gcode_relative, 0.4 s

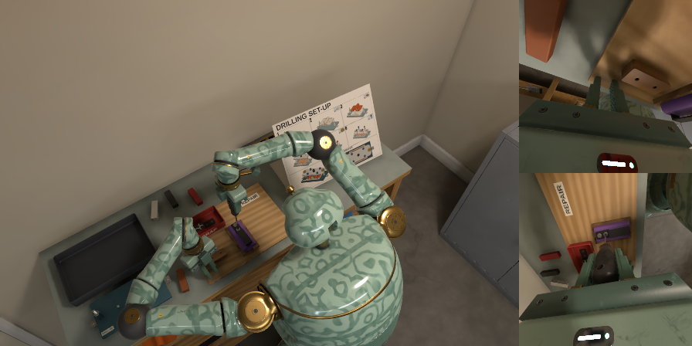R 437 107 195, -1 2 -100, -100 -4 1, 33. L 358 267 24, -40 -10 -91, 24 -97 0, 18. Base. Camera -222 366 1269, 53 -29 -79, -55 -83 -6

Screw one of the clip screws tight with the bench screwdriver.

T1 G91 G1 X-1.1 Y0.3 Z0.0 A-0.5 B0.2 C-37.6 S0.0
T2 G91 G1 X0.0 Y0.0 Z0.0 A0.0 B0.0 C0.0 S17.7
